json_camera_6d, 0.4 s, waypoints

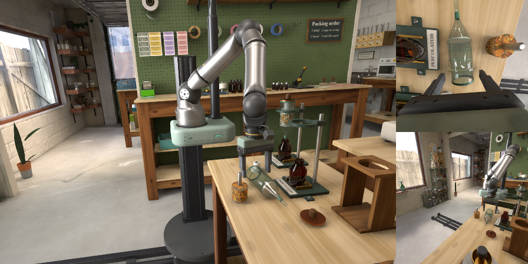R 196 132 749, 7 97 21, -95 13 -28, 82. Base. Camera 394, -5 -96 -27
{"arm": {"position": [0.196, 0.132, 0.749], "rotation": [0.296, 0.183, -0.938, -0.953, 0.127, -0.276], "gripper": 0.082}, "base": [0.000, 0.000, 0.000]}

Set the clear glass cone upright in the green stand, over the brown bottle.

{"arm": {"position": [0.197, 0.149, 0.753], "rotation": [0.295, 0.187, -0.937, -0.953, 0.133, -0.274], "gripper": 0.082}, "base": [0.000, 0.000, 0.000]}
